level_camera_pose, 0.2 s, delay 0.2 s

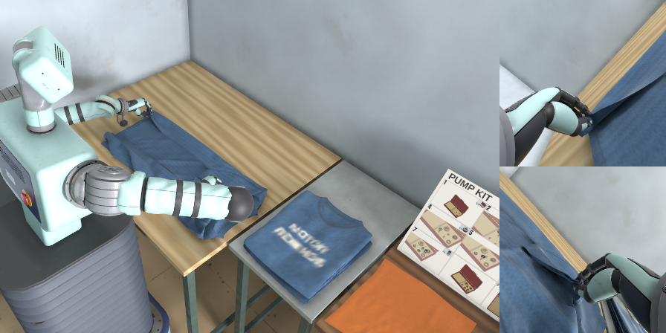R -65 1120 1039, 32 88 36, 59 -48 65, 0, tips 14 37 102, 18 48 105, 3 45 104. L -361 1135 1462, 33 89 32, -64 46 -62, 0, tips 15 -37 102, 20 -48 105, 3 -44 103. Base. Camera 1174, 3 69 72, 100 -5 0
R484780510532588536559452565000t500500500i500500500m500500500 L410784616533589532436546438000t500500500i500500500m500500500 B500500500

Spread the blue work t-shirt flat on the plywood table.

R481781507531588536558453566000t501513494i499488495m500497499 L408785614533588533437547438000t500487494i497514494m501502499
